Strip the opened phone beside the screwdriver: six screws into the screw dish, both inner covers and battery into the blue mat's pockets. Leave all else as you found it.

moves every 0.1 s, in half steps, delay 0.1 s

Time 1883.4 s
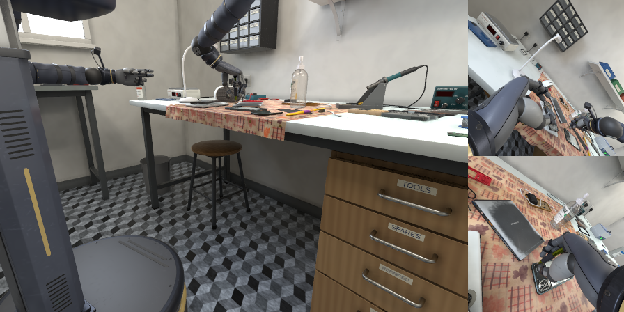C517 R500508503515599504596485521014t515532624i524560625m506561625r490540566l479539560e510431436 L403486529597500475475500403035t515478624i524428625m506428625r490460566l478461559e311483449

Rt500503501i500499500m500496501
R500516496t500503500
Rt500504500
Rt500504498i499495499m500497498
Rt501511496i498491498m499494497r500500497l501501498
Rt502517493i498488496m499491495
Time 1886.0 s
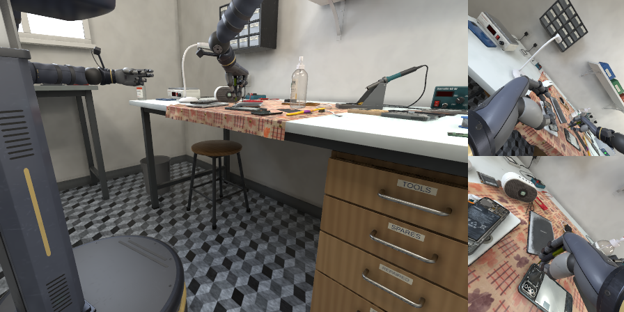C517 R500508502508599514547484587003t515538624i524556626m506554625r490542556l478542551e523420419 L403486529597500475475500403035t515478624i524428625m506428625r490460566l478461559e311483449

R503520495497460501500
R504520493496460502500e509500479
R503520495496460502500t503512496i497491496m500496499e506504483
R503520495497460501500
R503520495497460501500
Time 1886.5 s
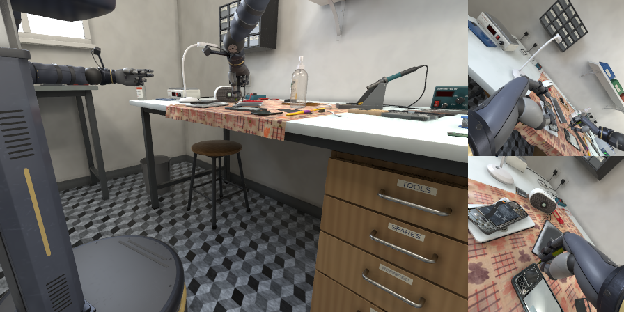C517 R500508502503599515511485598003t514538624i525556626m506555625r490542556l478542551e526417413 L403486529597500475475500403035t515478624i524428625m506428625r490460566l478461559e311483449

R503520495497460501500
R505520496497460501500t502513496i497489497
R505520496497460501500
R505520496497460501500
R505520496497460501500t502511496i498490496m500498499
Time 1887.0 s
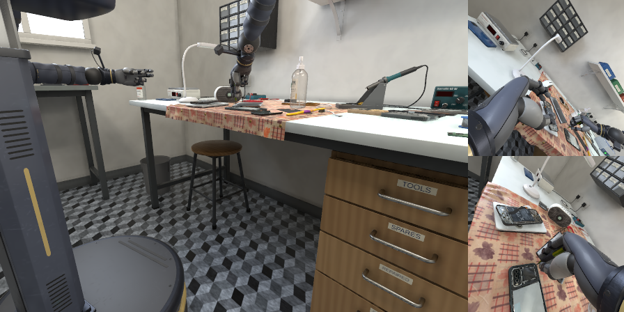C517 R501508502497599515474485595003t515537624i524556626m506554625r490542556l478542551e525411416 L403486529597500475475500403035t515478624i524428625m506428625r490460566l478461559e312483448

R505520496497460501500t502508498i499491497m500499500e490506522
R504520498497462501500t502506498i499493497m500501500e490514522
R502520497497464501500t502505499i499494498l500500501e490518522
R502520497498466499500t501504499i498495498r500500501e492524516 Le497500501
R502520497497470498500t502505499m500499500r500500502l500499502e495530508
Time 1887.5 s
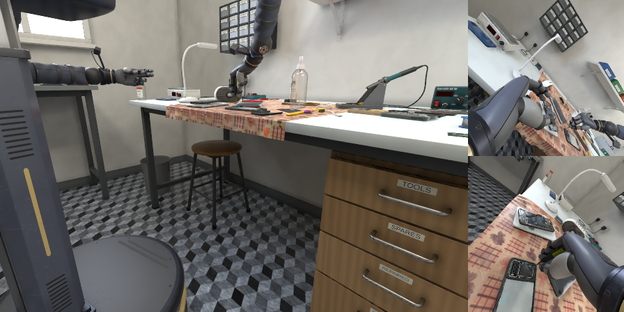C517 R501508502492599513442484580004t515537624i525556626m506555625r490542556l478542551e522410422 L403486529597500475475500403035t515478624i524428625m506428625r490460566l478461559e311483449

R502520497496476500500t502507498i498494498e495530508
R502520497497480501500l501500500e495528508
R502520497498482499500r500500499e495524508
R502520497498486499500t502506498e496522502
hold
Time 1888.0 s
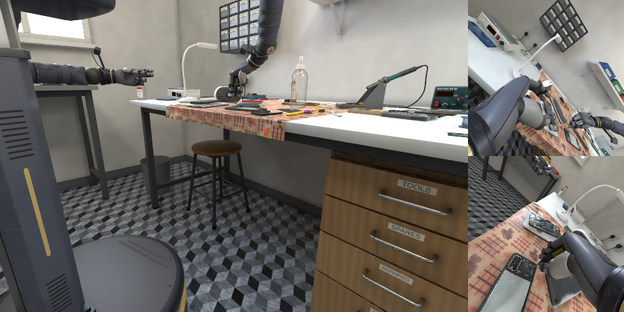C517 R501508502490599511426485565004t515537624i524556626m506555625r490542558l479541552e521415423 L403486529597500475475500403035t515478624i524428625m506428625r490460566l478461559e311483449

hold
Rt502507498
Rt502508497i498493497m500498499
Rt502509497
Ri498492497r500501499l500500499
Rt502513496i498491496m500496498
Rt503516495i498489496m500495498
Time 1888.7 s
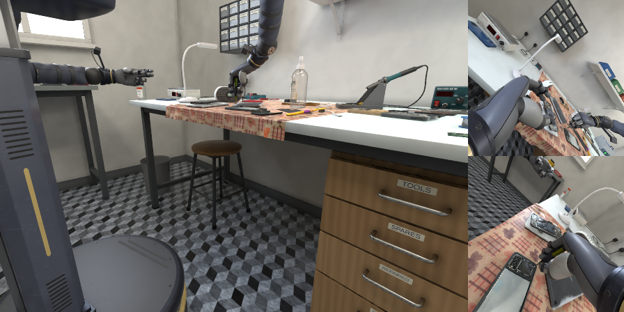C517 R501508503489599511424485563004t515537624i524556626m506555625r490543557l478541551e521416423 L403486529597500475475500403035t515478624i524428625m506428625r490460566l478461559e311483449

R502518497
R502516497t502512496i498491497m500496498
Rt501504499i499497499m500499499
Rt500499500i499501500m500501500
Rt500497500i500502500m500502500
Rt500496500i500503500m500503500
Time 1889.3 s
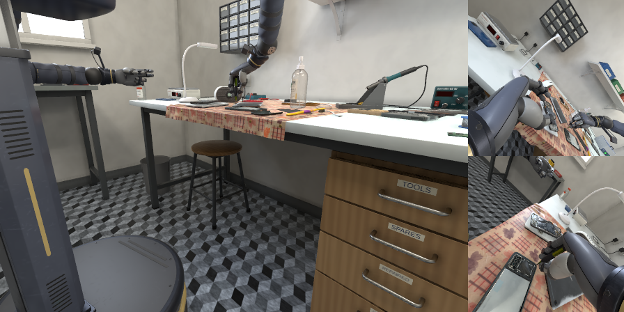C517 R501508503489599510424485563005t515536624i524557626m506555625r490543556l478541551e521416423 L403486529597500475475500403035t515478624i524428625m506428625r490460566l478461559e311483449

Rt500496500i500504500m500504500
Rt500494500i500508499m500510500r500498503l500500503
Rm500508500r500499503l500499503
Rt501497500i500504500r500498507l501498506
Rm500501500r500499505l500499504
